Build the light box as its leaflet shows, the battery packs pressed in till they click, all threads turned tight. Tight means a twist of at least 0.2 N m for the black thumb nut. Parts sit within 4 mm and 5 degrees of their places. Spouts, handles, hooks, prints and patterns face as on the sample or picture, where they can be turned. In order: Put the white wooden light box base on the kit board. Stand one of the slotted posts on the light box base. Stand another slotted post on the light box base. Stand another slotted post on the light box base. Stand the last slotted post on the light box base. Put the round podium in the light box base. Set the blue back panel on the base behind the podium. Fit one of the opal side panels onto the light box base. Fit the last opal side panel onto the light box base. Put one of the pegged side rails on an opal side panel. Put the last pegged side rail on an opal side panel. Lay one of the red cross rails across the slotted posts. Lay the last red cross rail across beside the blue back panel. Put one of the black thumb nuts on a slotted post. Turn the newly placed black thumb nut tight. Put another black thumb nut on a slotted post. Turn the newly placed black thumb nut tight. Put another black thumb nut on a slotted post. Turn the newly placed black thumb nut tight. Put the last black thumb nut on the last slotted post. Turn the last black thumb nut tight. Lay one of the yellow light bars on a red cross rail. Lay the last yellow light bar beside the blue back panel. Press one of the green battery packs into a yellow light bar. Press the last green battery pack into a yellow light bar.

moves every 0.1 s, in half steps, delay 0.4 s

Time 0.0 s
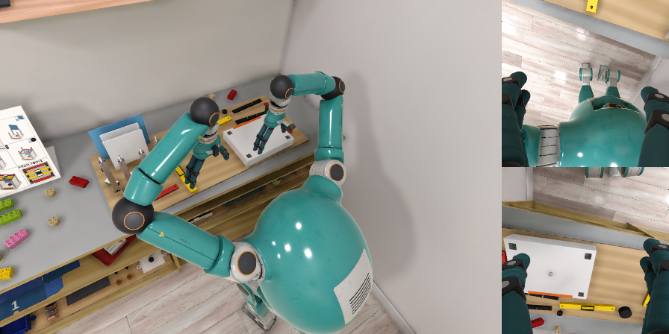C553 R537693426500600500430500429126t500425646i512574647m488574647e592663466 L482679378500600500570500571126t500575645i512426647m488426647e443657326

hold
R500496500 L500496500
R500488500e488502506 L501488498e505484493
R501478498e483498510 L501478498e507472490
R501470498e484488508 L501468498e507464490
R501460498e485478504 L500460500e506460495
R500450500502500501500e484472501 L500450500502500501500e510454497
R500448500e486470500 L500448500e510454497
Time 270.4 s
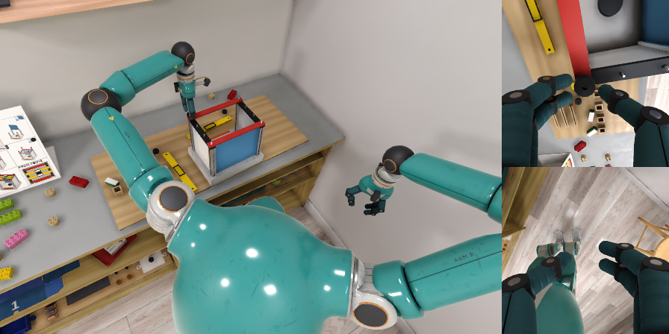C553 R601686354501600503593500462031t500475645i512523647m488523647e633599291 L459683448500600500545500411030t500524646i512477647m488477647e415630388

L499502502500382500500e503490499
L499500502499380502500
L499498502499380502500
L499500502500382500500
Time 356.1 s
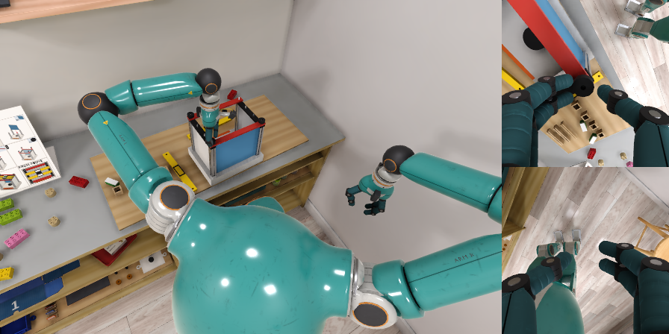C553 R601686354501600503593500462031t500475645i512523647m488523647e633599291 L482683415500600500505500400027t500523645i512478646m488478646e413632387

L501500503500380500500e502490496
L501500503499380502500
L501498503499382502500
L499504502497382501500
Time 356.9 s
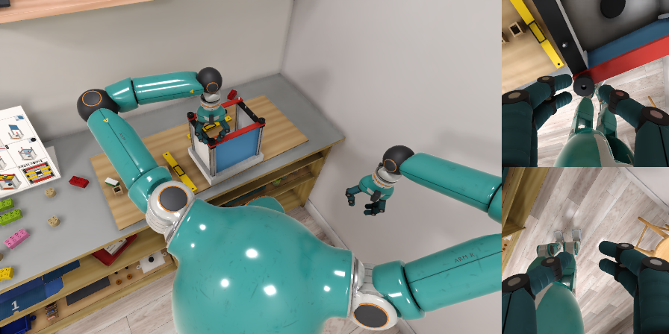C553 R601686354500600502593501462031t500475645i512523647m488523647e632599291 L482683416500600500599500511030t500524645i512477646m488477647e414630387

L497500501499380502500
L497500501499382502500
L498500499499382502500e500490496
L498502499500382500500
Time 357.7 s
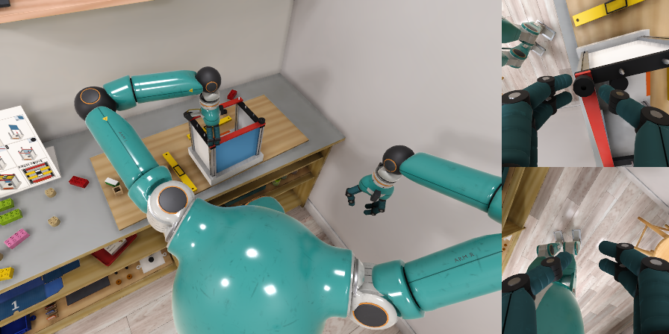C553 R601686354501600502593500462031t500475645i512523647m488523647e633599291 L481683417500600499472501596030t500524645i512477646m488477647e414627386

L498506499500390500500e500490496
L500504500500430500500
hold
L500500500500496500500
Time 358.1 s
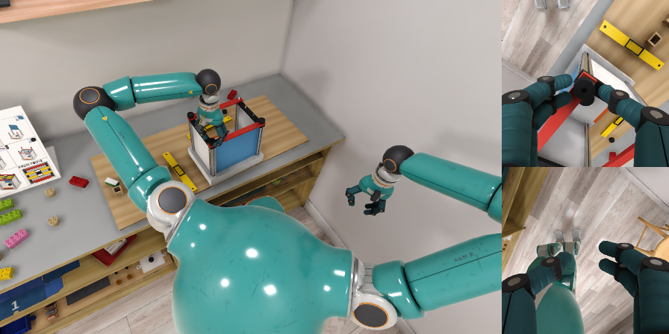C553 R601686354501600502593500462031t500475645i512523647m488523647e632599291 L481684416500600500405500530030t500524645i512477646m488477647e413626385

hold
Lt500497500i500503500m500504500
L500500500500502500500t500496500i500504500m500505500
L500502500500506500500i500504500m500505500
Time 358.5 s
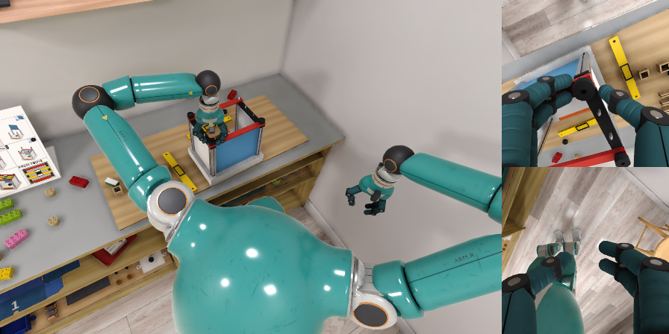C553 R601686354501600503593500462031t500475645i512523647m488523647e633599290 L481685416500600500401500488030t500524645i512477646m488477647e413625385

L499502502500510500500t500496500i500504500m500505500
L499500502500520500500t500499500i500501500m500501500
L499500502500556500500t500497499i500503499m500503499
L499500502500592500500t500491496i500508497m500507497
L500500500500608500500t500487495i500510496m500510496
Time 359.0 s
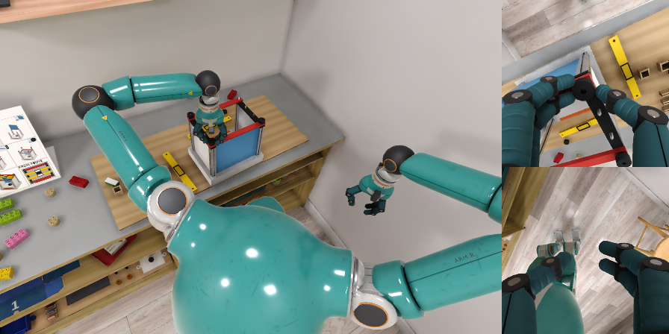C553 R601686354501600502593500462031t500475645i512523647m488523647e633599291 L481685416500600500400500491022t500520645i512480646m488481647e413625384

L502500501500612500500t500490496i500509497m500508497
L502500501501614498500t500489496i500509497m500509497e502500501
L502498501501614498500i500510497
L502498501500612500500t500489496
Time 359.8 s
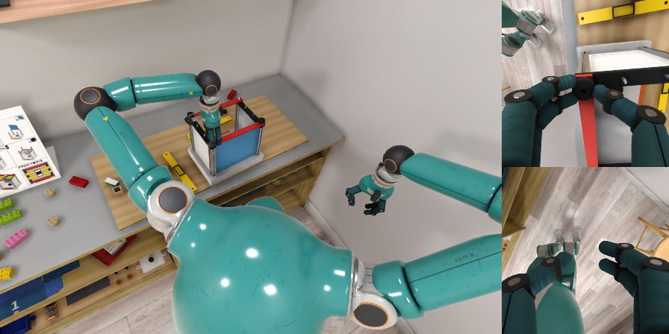C553 R601686354501600503593500462031t500475645i512523647m488523647e633599290 L481686417500600500466500594016t500517644i512483646m488484646e413627385

L503500499500612500500m500510496
L502500501501614498500t500486494i500511496
L500500500501614498500m500511496
L501500498501614498500i500512495
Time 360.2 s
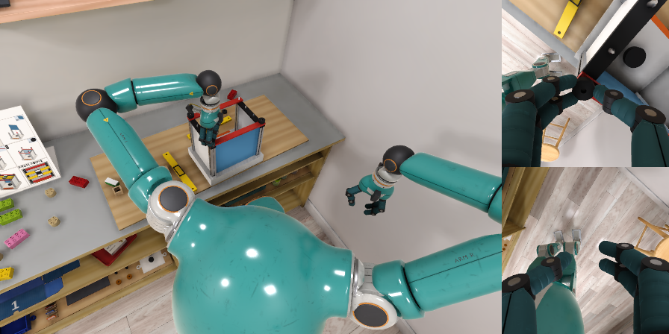C553 R601686354501600503593500462031t500475645i512523647m488523647e633599290 L482686416500600500537500593016t500517644i512483646m488485646e413629386

L501500498500614500500t500486494
L501500498500614500500m500512495e500500500
L501500498501612498500t500485493i500513495
L500500500501612498500
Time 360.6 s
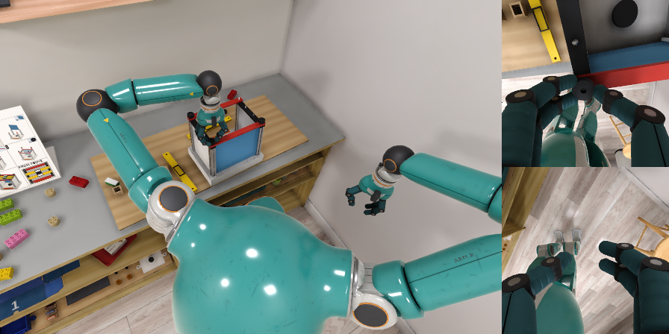C553 R601686354501600502593500462031t500475645i512523647m488523647e633599291 L482686416500600500597500526016t500517644i512483646m488485646e414630386

L498500499500614500500
L498500499500614500500
L500500500501612498500
L500500500499612497500e498500499
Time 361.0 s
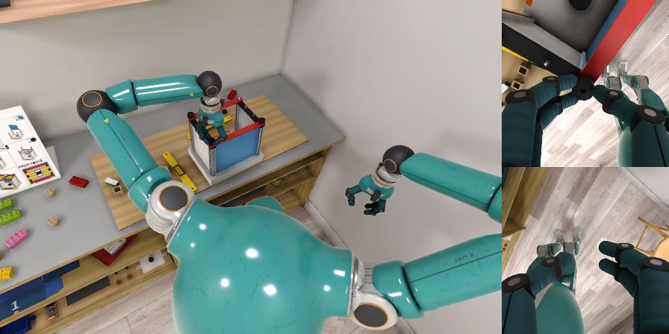C553 R601686354501600503593500462031t500475645i512523647m488523647e632599290 L482686416500600500584500446015t500516644i512483646m488485646e413630387

L498500499500614500500
L500500500500614500500
L500500500500614500500
L500500500500614500500
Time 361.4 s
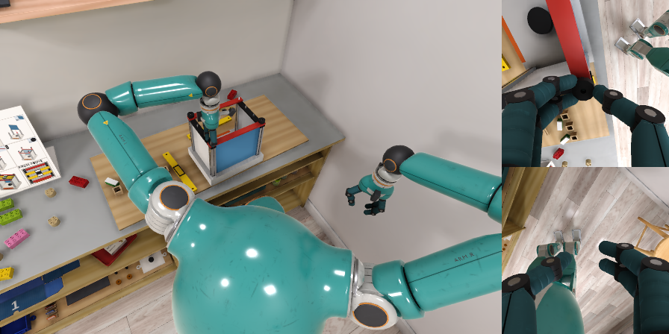C553 R601686354501600503593500462031t500475645i512523647m488523647e632599291 L481686416500600500517500402015t500516644i512483646m488485646e413633387

L500500500500606500500e500502500
L500500500498566499500
L500500500498524499500
L501500498500504500500
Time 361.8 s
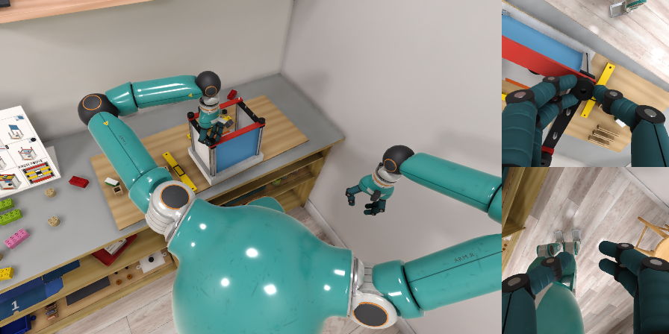C553 R601686354501600502592500462031t500475645i512523647m488523647e633599290 L481686416500600500439500421015t500516644i512483646m488485646e413634387

hold
hold
L499500497500496500500t500488496i500510497m500509497
L499500497500490500500t500496499i500503499m500503499
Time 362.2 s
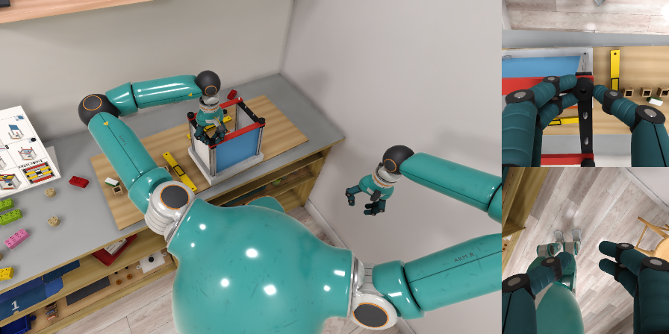C553 R601686354500600502593500462031t500475645i512523647m488523647e632599291 L481686416500600499413500451015t500516644i512483646m488485646e413634387

L501498498500474500500t500501500i500499500m500499500
L501496498500452500500t500502500i500498500m500498500
L501494498500420500500t500503500i500497500m500497500
L500490500500396500500t500503500i500497500m500497500
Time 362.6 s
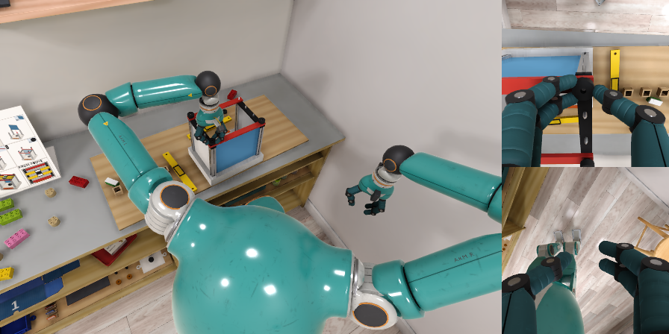C553 R601686354501600502593500462031t500475645i512523647m488523647e632599291 L481686416500600500413500450016t500517644i512483646m488485646e413634387

L500490500500384500500i500497500e502484496
L502490501499380502500i500499500m500497500
L503494499499380502500t500502500i500499500
L502496501500382500500t500503500i500499500m500497500
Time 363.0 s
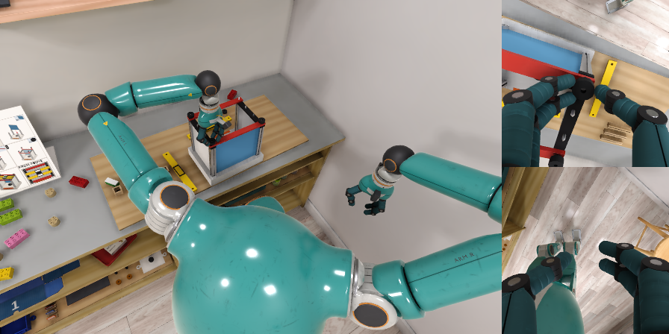C553 R601686354501600502593500462031t500475645i512523647m488523647e632599291 L481685416500600500444500417022t500520645i512480646m488481646e413634387

L502500501500382500500
L502500501500382500500i500499500
L502500501500382500500t500501500e500488496
L501500503500380500500t500501500
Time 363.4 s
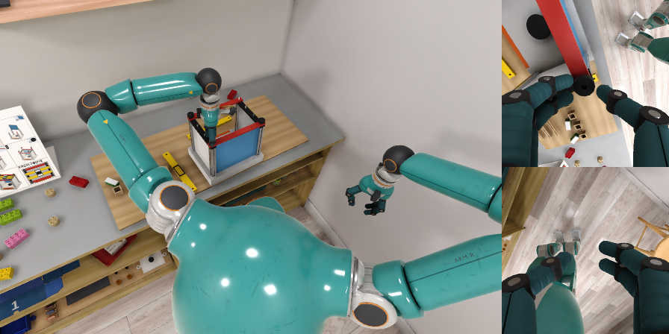C553 R601686354501600502592500462031t500475645i512523647m488523647e633599291 L482683416500600500527500404026t500522645i512478646m488478646e413631387

L499500502500380500500t500501501
L499502502499382502500
L499500502499382502500
L501500503500382500500
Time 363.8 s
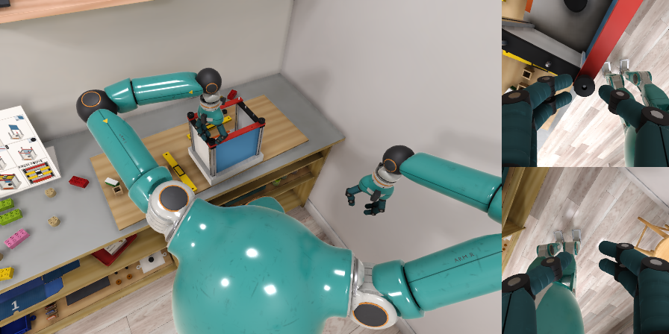C553 R601686354501600502593500462031t500475645i512523647m488523647e633599291 L482683416500600500586500449030t500524645i512477646m488477646e413630386

L500500500500382500500e500488496
L497498501500380500500
L497498501500380500500
L497500501500382500500
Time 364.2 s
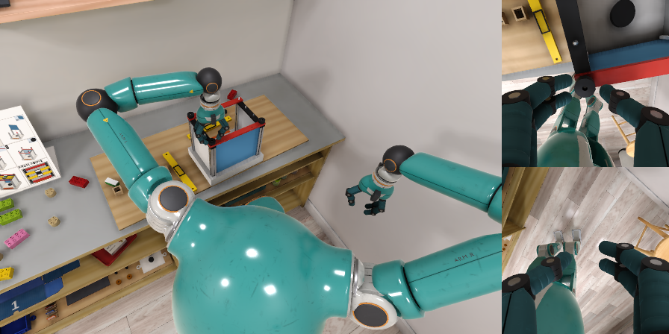C553 R601686354501600502593500462031t500475645i512523647m488523647e633599291 L482683416500600500590500543031t500525646i512477646m488477646e414629386

L497500501499382502500
L498500499499382502500e502488496
L498504499500382500500
L498504499500380500500
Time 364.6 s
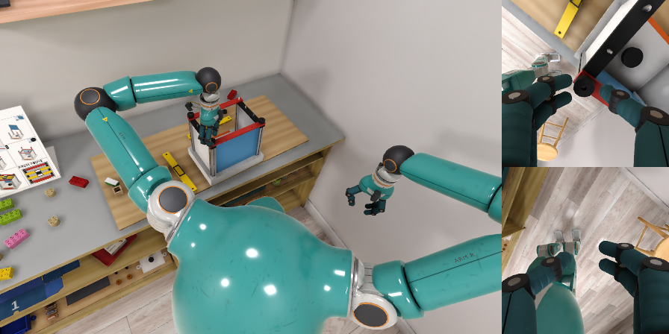C553 R601686354501600502593500462031t500475645i512523647m488523647e633599291 L481683417500600500525500597031t500525646i512477646m488477646e413627386

L498508499498380499500
L500508500500382500500
L499508497500382500500
L499506497500390500500e502490496
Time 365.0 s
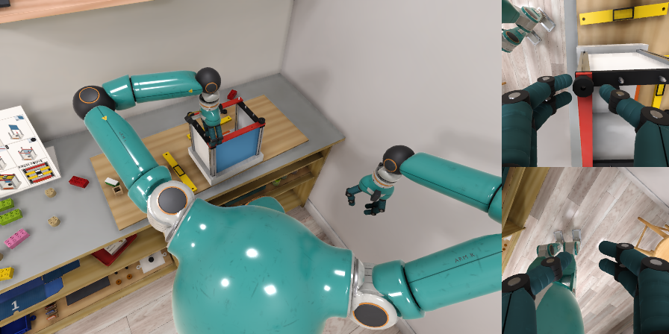C553 R601686354500600503593501462031t500475645i512523647m488523647e633599290 L481683416500600500442500582031t500525646i512477646m488477646e414626385

L499504497500430500500
L501502498500474500500
hold
hold
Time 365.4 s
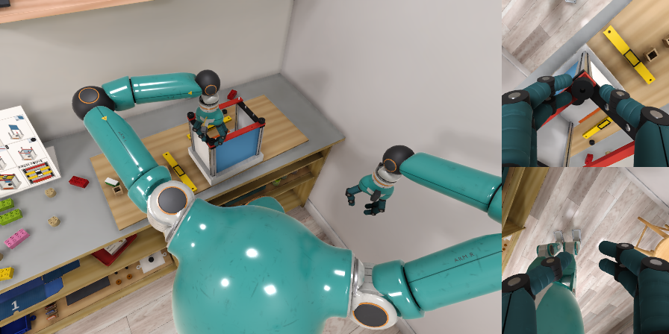C553 R601686354501600502593500462031t500475645i512523647m488523647e633599291 L481685416500600500400500509031t500525646i512477646m488477646e413626385

L501500503500502500500t500495500i500503500m500504500
L501502503500504500500i500504500
L501502503500510500500t500495500m500504500
L500500500500522500500t500495500i500504500m500504500
L500500500500556500500t500499500i500500501m500500501
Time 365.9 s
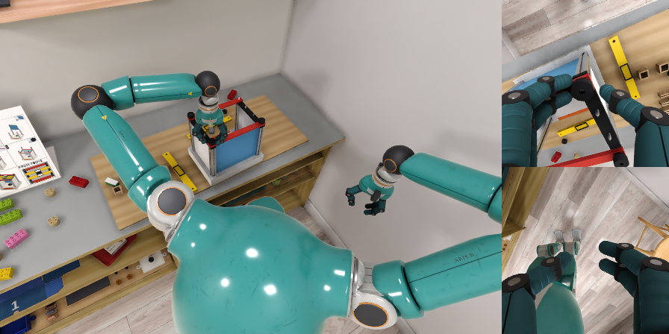C553 R601686354501600503593500462031t500475645i512523647m488523647e633599290 L481686416500600500401500488031t500525646i512477646m488477646e413625384

L499500502500590500500t500495498i500503499m500503499
L501500503500608500500t500490495i500507497m500507497
L501500503500612500500t500486494i500511496m500511496
L502500501500614500500t500489496i500509497m500508497
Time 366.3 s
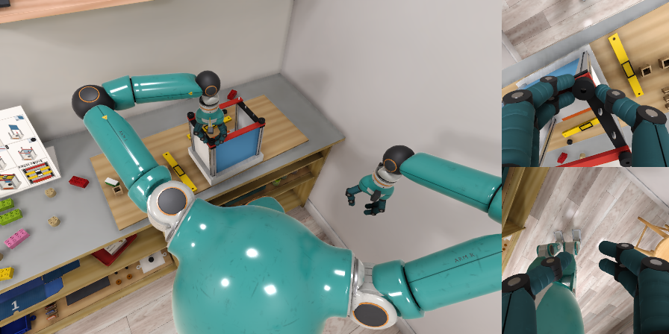C553 R601686354500600502592500462031t500475645i512523647m488523647e633599291 L481686416500600500400500496022t500519646i512480646m488481646e413625384

L502498501501614498500t500489496i500509497m500509497e502500501
L500498500501614498500
L500500500500614500500
L501500498500614500500
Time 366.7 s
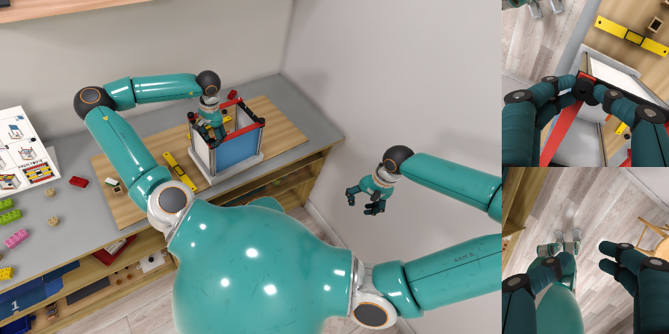C553 R601686354501600502593500462031t500475645i512523647m488523647e633599291 L481686417500600500423500564017t500516644i512482646m488482646e414627385

L503500499500612500500
L501500498501612498500
L500500500501614498500e500500500
L500500500500614500500
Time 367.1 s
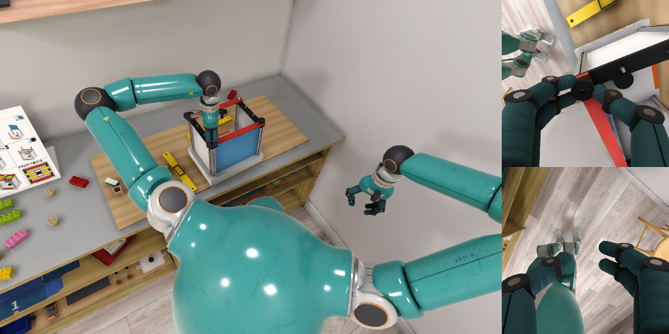C553 R601686354501600503593500462031t500475645i512523647m488523647e633599290 L482686417500600500496500600017t500516644i512482646m488482646e414628386

L501498498500614500500t500488495i500510497m500511497
L501500498501612498500t500489496i500509497m500509497
L500500500501612498500
L500500500501614498500e500502500
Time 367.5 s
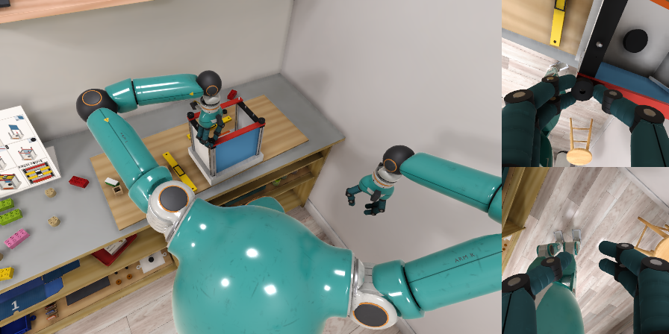C553 R601686354501600502593500462031t500475645i512523647m488523647e633599291 L482686417500600500571500571017t500516644i512482646m488482646e414629386

L500500500501614498500
L500500500501614498500t500487495i500510497m500510497
L500500500500614500500t500486494i500512496m500512496
L500500500500614500500t500484493i500513496m500513495
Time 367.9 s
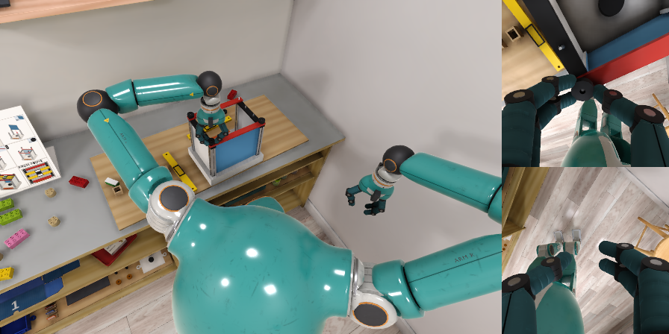C553 R601686354501600503593500462031t500475645i512523647m488523647e633599290 L482686416500600500600500496017t500516644i512482646m488483646e414631387

L500500500501612498500e499498497
L499500502501612498500
L499500502501614498500
L499500502500614500500t500485494i500511496m500511496
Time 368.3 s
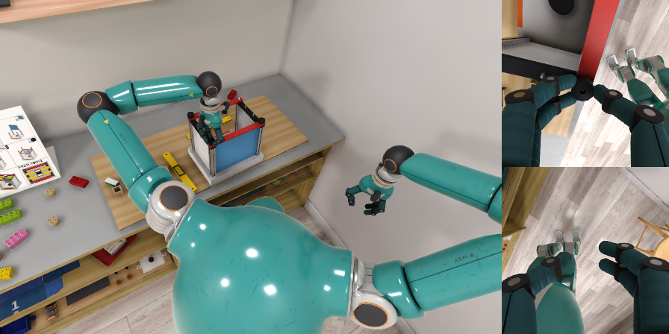C553 R601686354501600503593500462031t500475645i512523647m488523647e633599291 L482686416500600500564500423016t500516645i512482646m488483646e413632387

L500500500500614500500t500483493i500512496m500512496
L500500500500614500500t500486494i500510496m500510496
L500500500500606500500t500484493i500511496m500512496e500500500
L500500500500566500500i500512496
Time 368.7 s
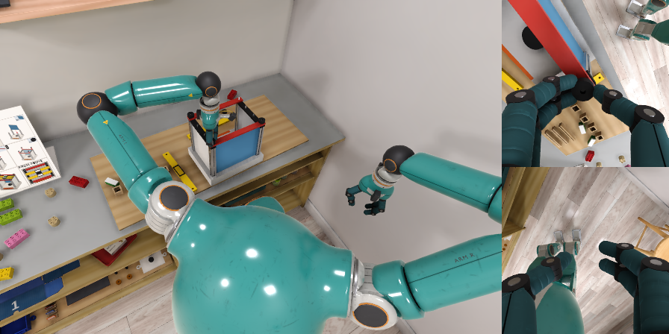C553 R601686354501600503593500462031t500475645i512523647m488523647e632599291 L481686416500600500486500401016t500516645i512483646m488483646e413632387

L500500500498524499500t500486494i500510496m500511496
L500500500498504499500t500489496i500508497m500508497
hold
Lt500492497i500506498m500506498
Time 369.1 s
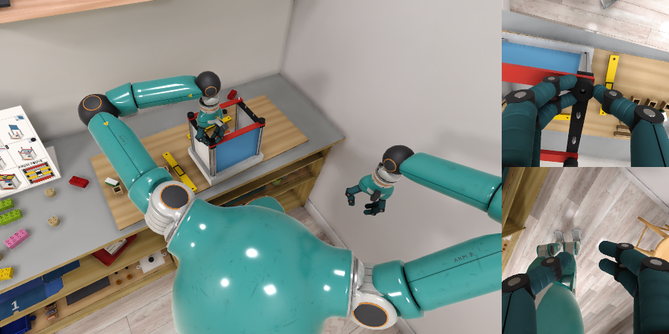C553 R601686354501600502593500462031t500475645i512523647m488523647e633599291 L481686416500600500424500435016t500516645i512483646m488483646e413634387

L501500498500496500500t500497499i500502499m500502499
L501500498500490500500t500501500i500499500m500499500
L501498498500474500500t500502500i500498500m500498500
L503496499500452500500t500503500i500497500m500497500
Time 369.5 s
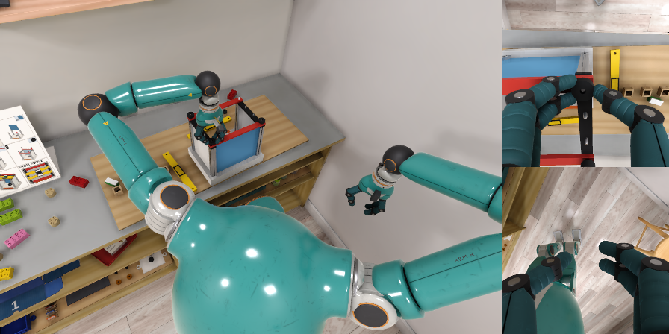C553 R601686354501600502592500462031t500475645i512523647m488523647e632599291 L481686416500600499413500451016t500516645i512482646m488483646e413634387

L503492499500422500500t500504500i500496500m500497500
L501490498500396500500
L500490500500384500500i500499500
L502492501499382502500t500502500i500499500m500499500e501488498
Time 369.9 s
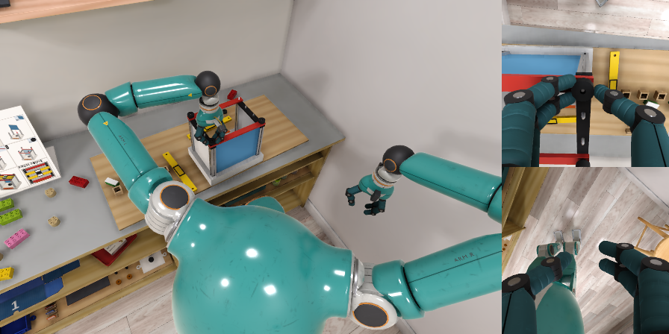C553 R601686354501600502593500462031t500475645i512523647m488523647e632599291 L481686416500600499418500443020t500518645i512481646m488481646e413633387

L502496501499380502500t500502500m500499500e503486499
L502498501500380500500t500502500m500499500
L503500499500382500500m500499500
L500498500500382500500
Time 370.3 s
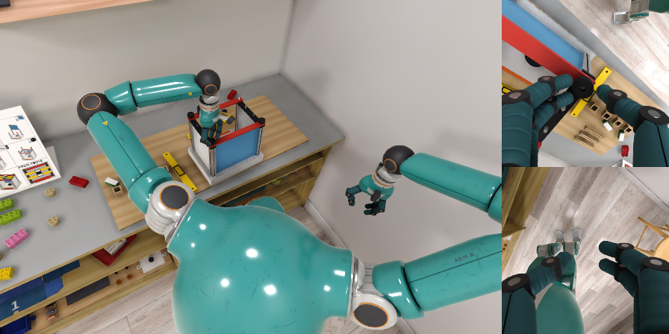C553 R601686354501600502593500462031t500475645i512523647m488523647e632599291 L481684416501600500462500407026t500522645i512478646m488478646e413633387

L500500500500380500500i500499500
L501500503500380500500e504488497
L501500503500382500500
L501498503500382500500
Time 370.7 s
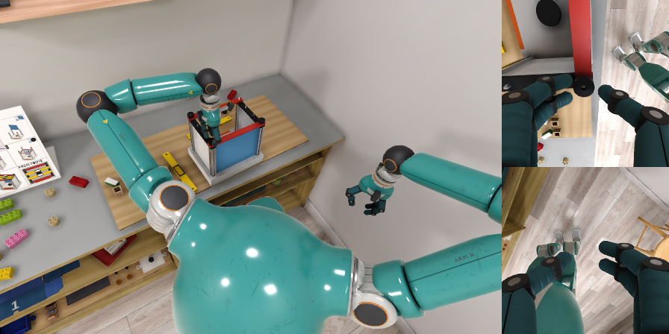C553 R601686354501600502592500462031t500475645i512523647m488523647e633600290 L482683416501600500556500417029t500524645i512477646m488477646e413631386

L500502500497382501500
L499500502498380499500
L499500502500380500500
L499500502500382500500e502488496
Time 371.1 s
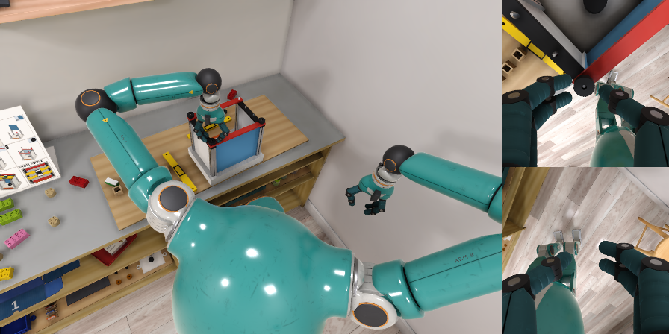C553 R601686354501600503593501462031t500475645i512523647m488523647e633599290 L482683416500600501600500490030t500524645i512476646m488477646e413629386

L500500500499382502500
L498498499500380500500
L497500501500380500500
L497500501500382500500
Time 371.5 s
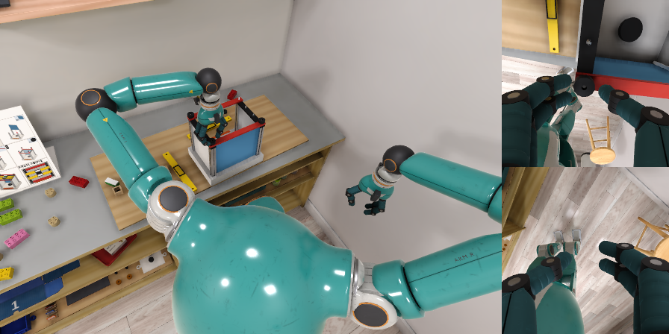C553 R601686354501600502593500462031t500475645i512523647m488523647e633599291 L482683417500600501571499570030t500524645i512476646m488477646e414629386

L498502499500382500500e500490496
L499506497500382500500
L498508499498382499500
L498510499498380499500
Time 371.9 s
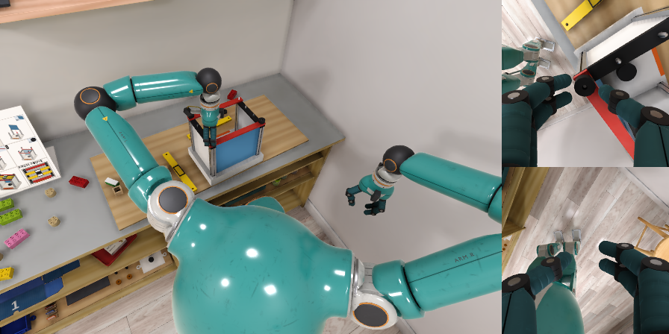C553 R601686354501600502593500462031t500475645i512523647m488523647e633599291 L482683417500600501492499600030t500524645i512476646m488477646e414627385

L498508499500380500500
L499506497500390500500
L501504498500430500500
Le501492498
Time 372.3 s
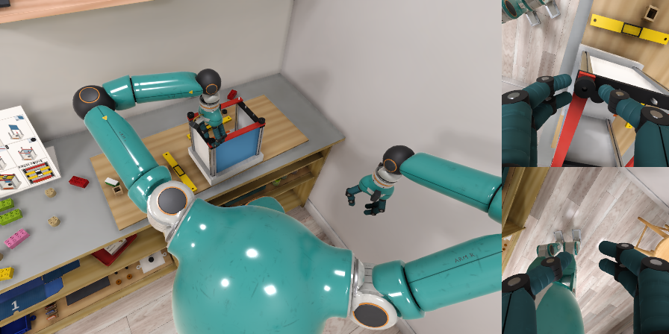C553 R601686354500600503593501462031t500475645i512523647m488523647e633599291 L481684416500600500419500558030t500524645i512476646m488477646e414626385

L500500500500496500500
hold
Lt500497500i500503500m500504500
L500498500500502500500t500496500i500504500
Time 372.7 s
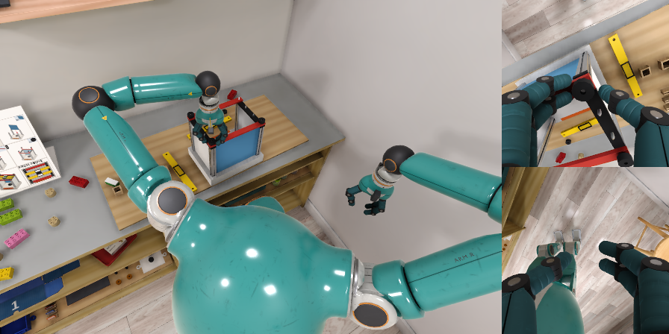C553 R601686354501600502593500462031t500475645i512523647m488523647e633599291 L481686416500600501401500489030t500524645i512476646m488477646e413626385

L499500502500506500500i500504500m500504500
L499500502500510500500t500496500i500504500m500504500
L499500502500520500500t500496500i500504500m500504500
L499500502500556500500t500501500i500499500m500499500
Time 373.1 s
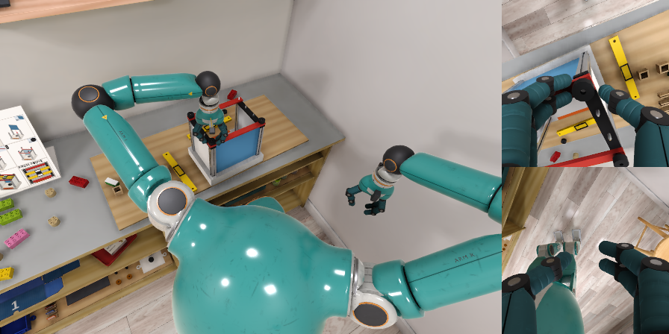C553 R601686354501600503592500462031t500475645i512523647m488523647e633599290 L481686416500600501401500487029t500524645i512477646m488477646e413625384

L499500502500592500500t500496499i500504499m500503499
L501500503500610500500t500489496i500509497m500509497
L502500501500614500500t500484493i500513495m500513495
L502500501501616498500t500489496i500508497m500509497e500502500
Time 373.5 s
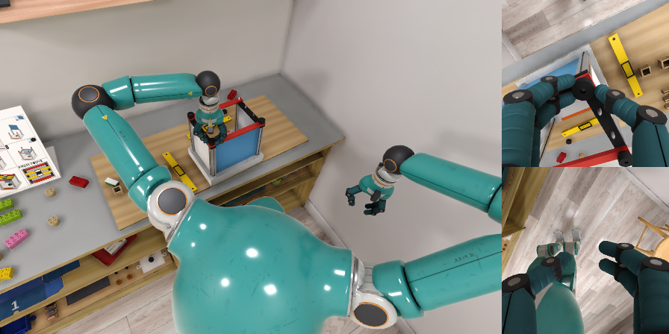C553 R601686354500600502593500462031t500475645i512523647m488523647e633599290 L481686416500600501400500495021t500519645i512480647m488482647e413625384

L502500501501616498500t500488496i500509498m500510497
L502498501500614500500i500509498
L502500501500614500500t500487495i500510497
L501500498501616498500m500511496
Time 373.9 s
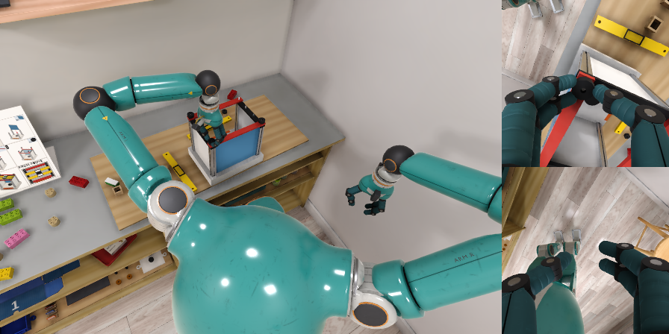C553 R601686354501600502593500462031t500475645i512523647m488523647e633599291 L481686417500600500423500564017t500517645i512483646m488483646e413627385

L501500498501616498500e500500500
L501500498500614500500
L503500499500614500500t500486494i500511496m500512496
L503500499501616498500
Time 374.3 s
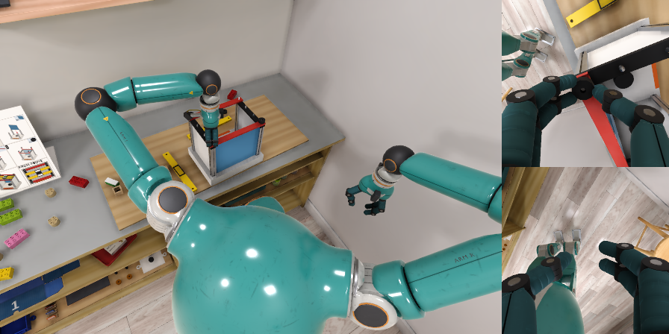C553 R601686354500600502593500462031t500475645i512523647m488523647e632599291 L482686417501600500497500600016t500517645i512483646m488483646e414628386

L500500500501616498500
L500500500503614499500t500485494i500512496e500500500
L501500498501614498500t500484493i500513495m500514495
L500498500501616498500
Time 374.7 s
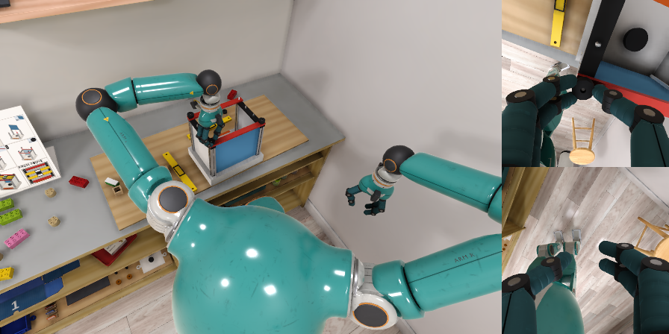C553 R601686354501600502593500462031t500475645i512523647m488523647e633599291 L482686417500600499572501569016t500516645i512483646m488483646e414629386

L500500500501616498500
L500500500501614498500
L500500500501614498500e500502500
L501498503501616498500
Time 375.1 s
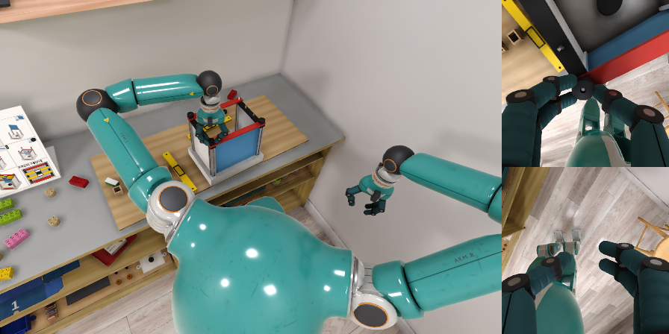C553 R601686354501600502593500462031t500475645i512523647m488523647e633599291 L482686416500600500600500502016t500516645i512483646m488483646e414630387

L501498503501610498500
L501500503501578498500
L501498503501542498500
L502500501500492500500
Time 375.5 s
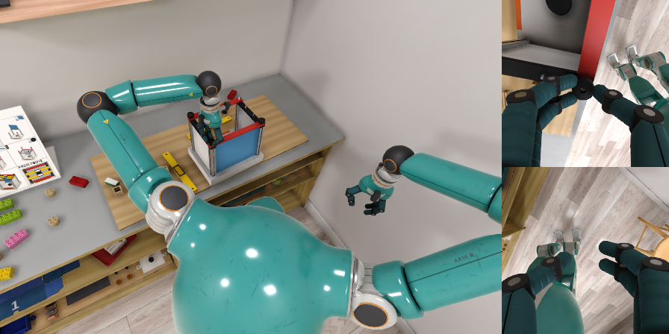C553 R601686354501600503593500462031t500475645i512523647m488523647e633599290 L481686416500600499560499420016t500516645i512483646m488484646e413631387

hold
hold
hold
hold
